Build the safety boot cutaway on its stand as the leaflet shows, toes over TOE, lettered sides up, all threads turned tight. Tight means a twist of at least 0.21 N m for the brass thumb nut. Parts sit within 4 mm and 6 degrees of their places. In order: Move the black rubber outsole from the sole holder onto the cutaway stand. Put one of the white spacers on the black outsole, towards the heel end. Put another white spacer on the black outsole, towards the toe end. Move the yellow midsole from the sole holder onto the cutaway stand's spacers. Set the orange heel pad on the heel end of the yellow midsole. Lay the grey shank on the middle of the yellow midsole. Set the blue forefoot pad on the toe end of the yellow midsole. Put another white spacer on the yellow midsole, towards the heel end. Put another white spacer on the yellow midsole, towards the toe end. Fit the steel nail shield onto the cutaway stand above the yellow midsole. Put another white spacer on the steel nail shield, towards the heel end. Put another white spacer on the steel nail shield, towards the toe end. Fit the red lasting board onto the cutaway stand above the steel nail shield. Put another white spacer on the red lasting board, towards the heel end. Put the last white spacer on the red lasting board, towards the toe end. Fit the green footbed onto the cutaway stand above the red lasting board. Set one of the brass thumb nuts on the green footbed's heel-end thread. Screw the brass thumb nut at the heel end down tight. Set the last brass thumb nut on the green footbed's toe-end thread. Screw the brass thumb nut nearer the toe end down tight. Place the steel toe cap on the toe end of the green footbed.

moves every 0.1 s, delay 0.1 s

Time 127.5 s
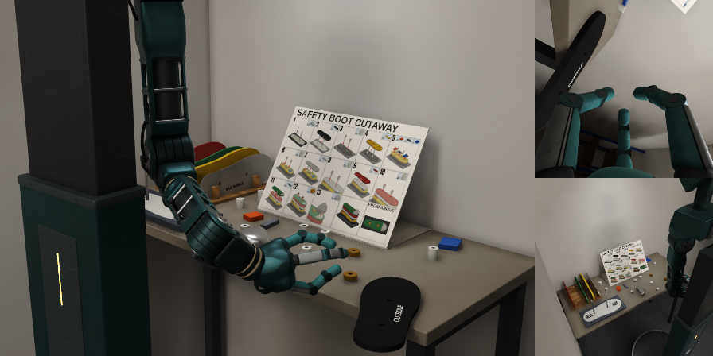C516 R535620545592500539501400500034t500475653i522513652m478513652e457583580

R508504496494496509500t500488500i511506500m489506500
R507505496494496510500t500484500i514508500m486508500
R507504496493496510500t500483500i516509500m484509500
R507504496493496510500t500482500i516509500m484509500
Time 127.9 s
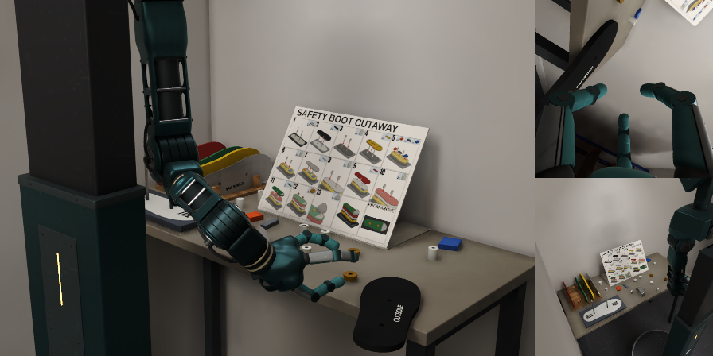C516 R538622543589516544513401509062t500460653i534519652m466519652e459583578

R507504497493496510500t500482500i516509500m484509500
R507504497493496510500t500482500i516509500m484509500
R507505498494496510500t500483500i516509500m484510500
R507506498494496510500t500485500i516509500m484509500
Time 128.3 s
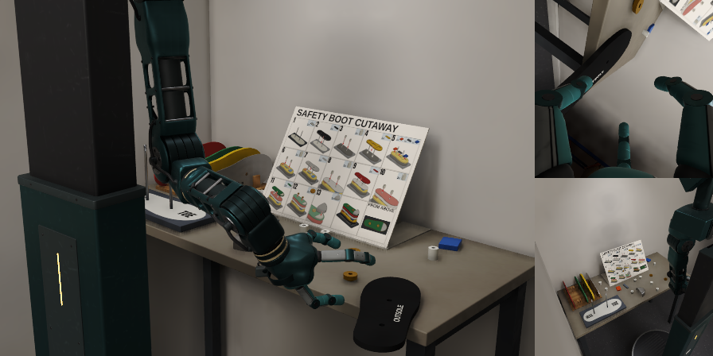C516 R541625542583532546526405520107t500437653i553531653m447531653e462582575

R506506498494497510500t500481500i516509500m484509500
R505506499494497511500t500487500i512507500m488507500
R505505500494497511500
R506506500494496510500t500498500
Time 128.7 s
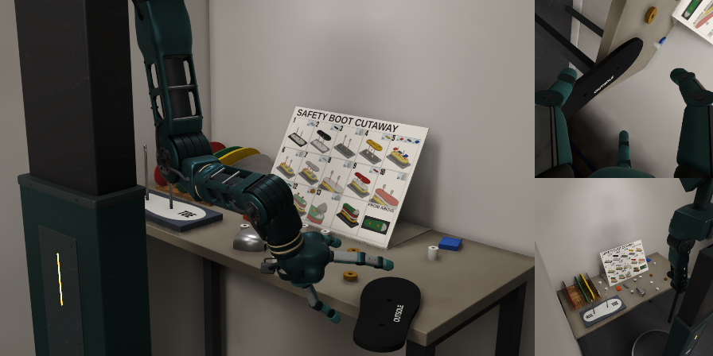C516 R543628541574548547539412529148t500417653i572541653m428542653e466581572

R505506500494496510500
R505506500494497511500
R505506501494497511500
R505505501494497511500
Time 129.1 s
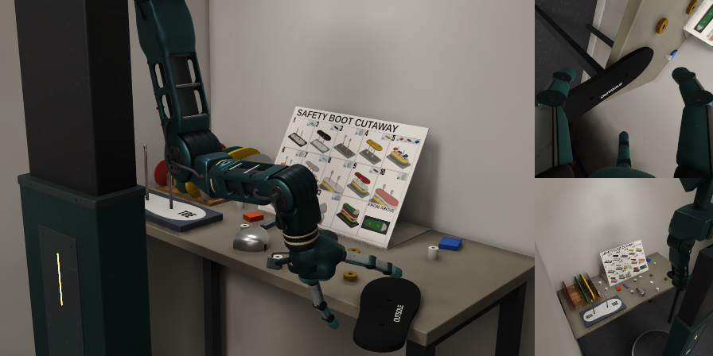C516 R545631541564562545549422538148t500416653i573542653m427542653e470580570

R504505502494497510500
R504505502493497510500
R504505502493498510500
R505504501493498510500
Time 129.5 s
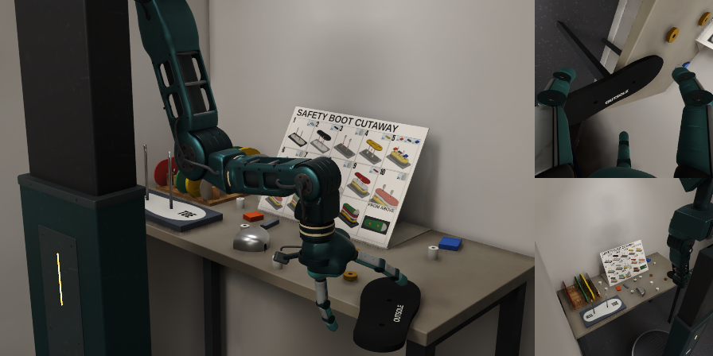C516 R546633542552575541558434547148t500416653i573542653m427542653e475579569

R505503501494497510500
R504503502494497510500
R505502502493497510500
R505502503492498510500
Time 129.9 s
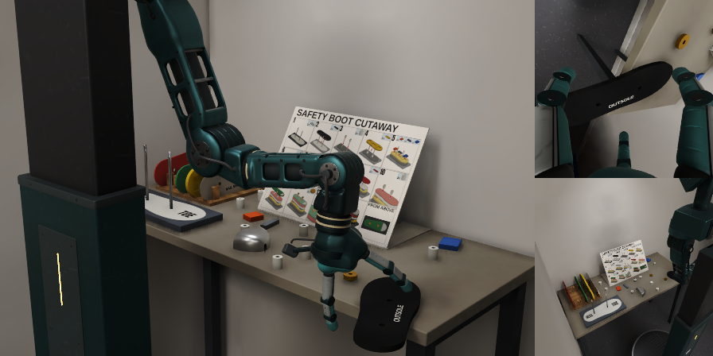C516 R547635542539585536565447555148t500416653i573542653m427542653e481577569

R505501503492498510500
R505501503492497509500
R506500502492497509500
R506500503492497509500
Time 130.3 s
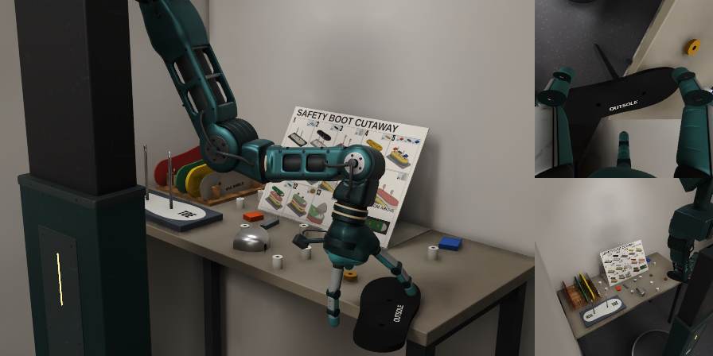C516 R549636543526593527569463562148t500416653i573542653m427542653e487575569

R506498503491497509500
R506498504491497508500
R507498504491497508500
R507499505491497508500
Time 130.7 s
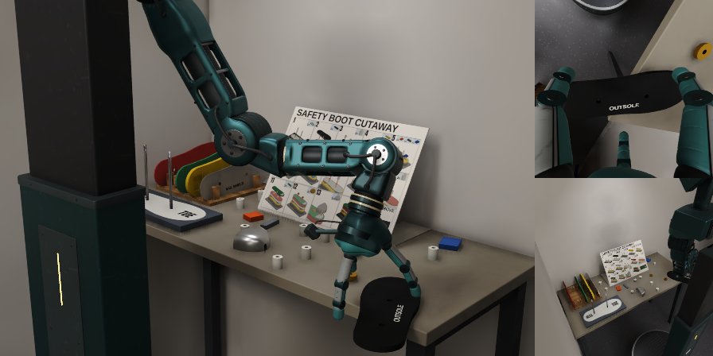C516 R551635544513598516570479569148t500416653i573542653m427542653e494572571

R507499504491497508500
R507501504491497507500
R506505503493497505500
R504508503495497503500
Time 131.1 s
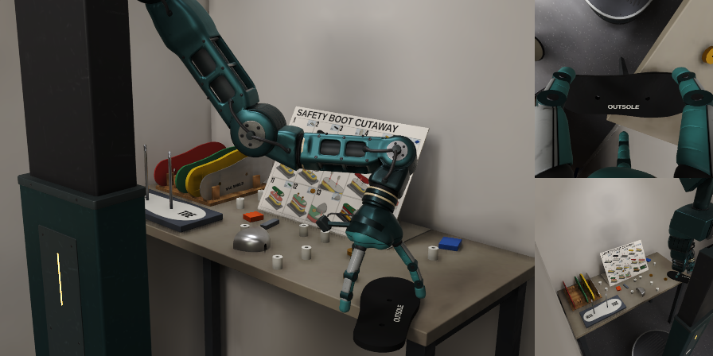C516 R554635545503600505568494573148t500416653i573542653m427542653e501568574

R502506502497498502500
hold
hold
R500501500
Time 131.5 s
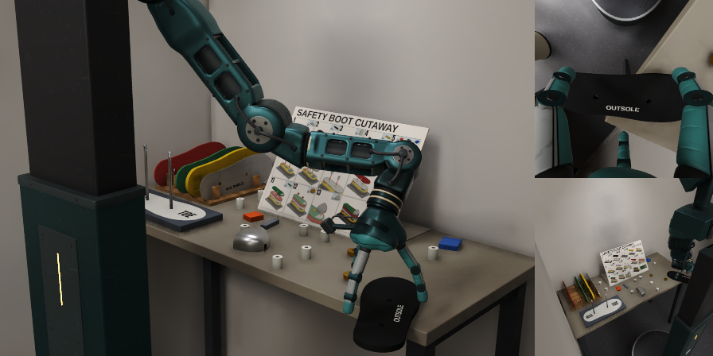C516 R555638546500600500566500575148t500416653i573542653m427542653e504566575

hold
R500500500
hold
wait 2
R502504499
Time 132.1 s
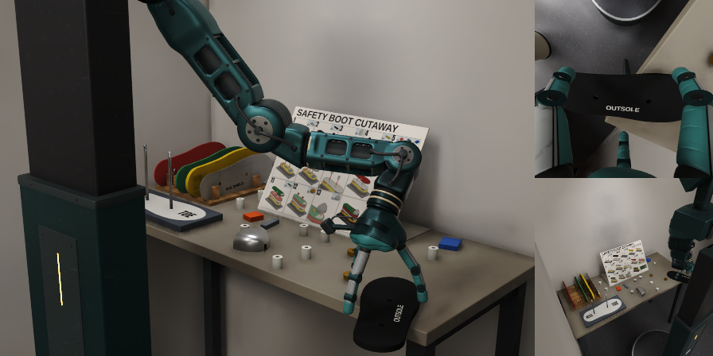C516 R555638546500600500566500575148t500416653i573542653m427542653e504566575

R505509499
R506512499
R504514500
R501516500500501500500
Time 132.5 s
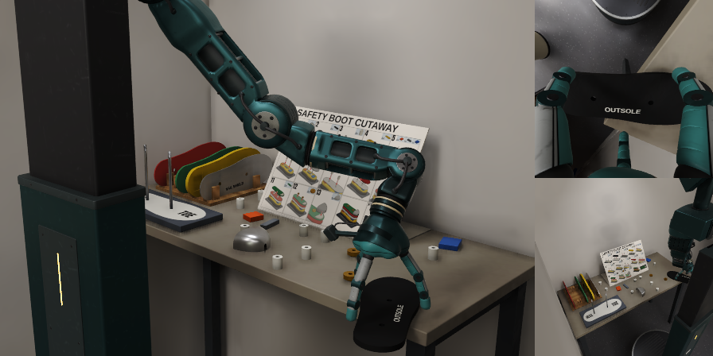C516 R556641545500600500566500575148t500416653i573542653m427542653e507564574

R500516500
R500512500
R501509500
R501505500
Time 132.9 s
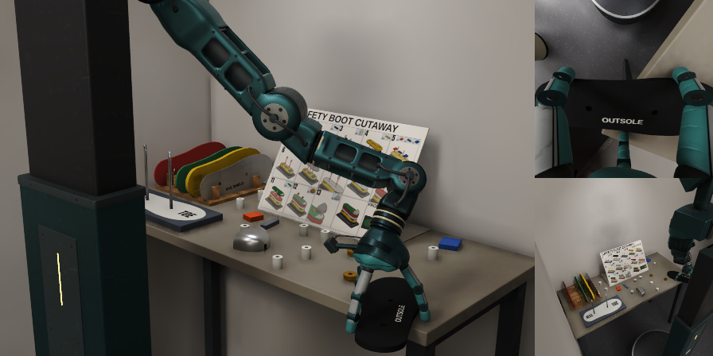C516 R556647545500600500567500574148t500416653i573542653m427542653e511560573

Rt500500499m500500499
hold
hold
R499499501
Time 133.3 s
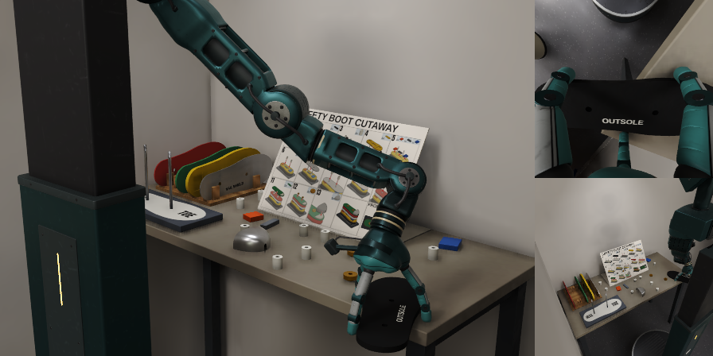C516 R557647545501600500567499574148t500416652i574543652m427542652e512559573

R498494501
R499487501i498499501m499500500
R499481500
R499480500
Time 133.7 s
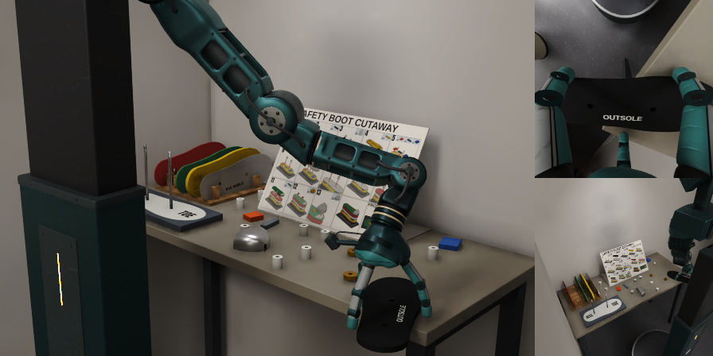C516 R557645545500600500567500574148t500416652i573542653m427542652e509562574

R499482500
R500489500
R500495500
Ri501500500
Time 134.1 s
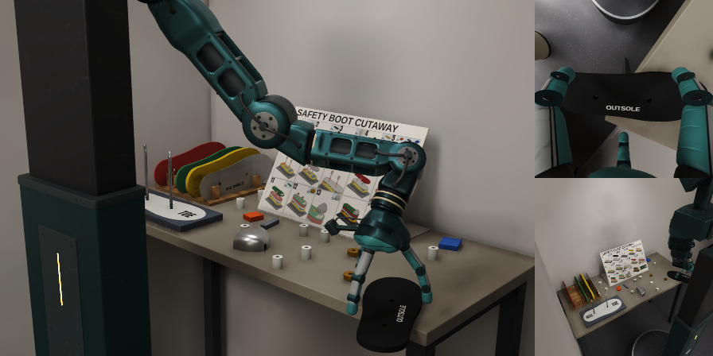C516 R557638545500600500567500574148t500416652i573542653m427542652e506564574

hold
hold
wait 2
R499506500500499500500
R499512500500498500500
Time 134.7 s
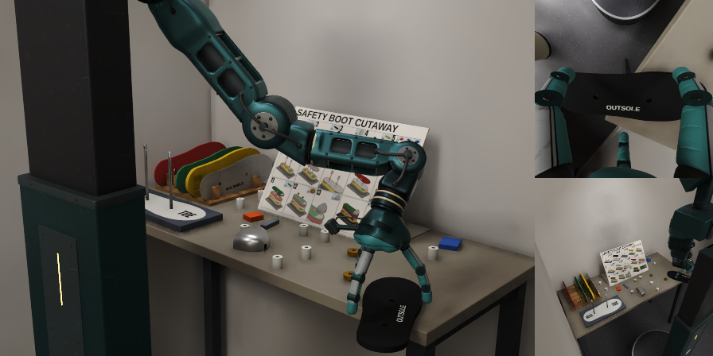C516 R557638545500600500567500574148t500416652i573542653m427542652e506564574

R498516500
R500516500
R500515500
R500512500
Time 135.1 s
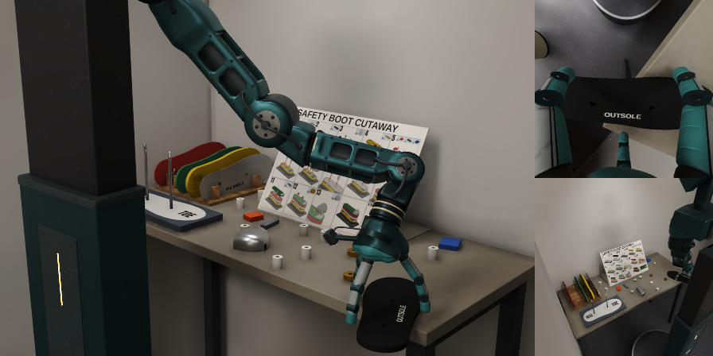C516 R556643545500600500566500575148t500416652i573542653m427542652e508563574

hold
R500502500
hold
hold
Rt500504501i497498500m504498501
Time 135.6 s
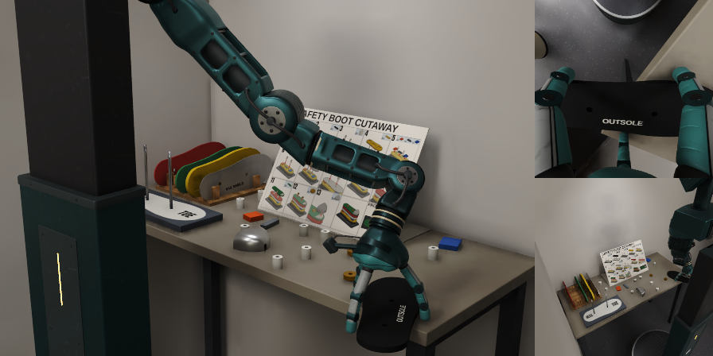C516 R556647545500600500566500575148t500416652i573542653m427542652e510562573

Rt500506501i495497500m506497501
Rt500505500
Rt500504500i497498500m504498500
Ri497498500m504498500
Rt500502500i496498500m504498500
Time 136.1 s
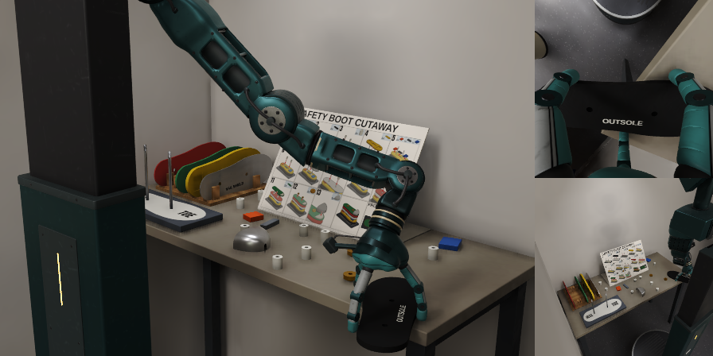C516 R556647545500600500566500575141t500421653i569540653m432539653e510562574

Rt500502500m501499500
Rt500503500i496498500m499500500
Rt500503500i501500500
Rt500503500
Rt500503500
Rt500503500
hold
Rt500502500
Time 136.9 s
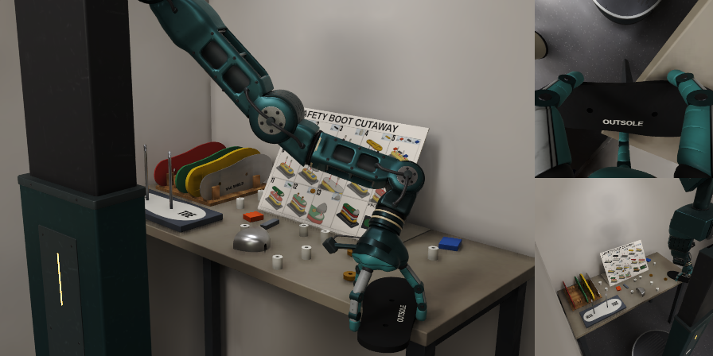C516 R556647545500600500566500575135t500428653i567539652m433539652e510562573

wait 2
Rt500499500
Rt500510501i483490503m518490503
Rt500524501i464479502m536479502
Rt500535498i450471496m550471496
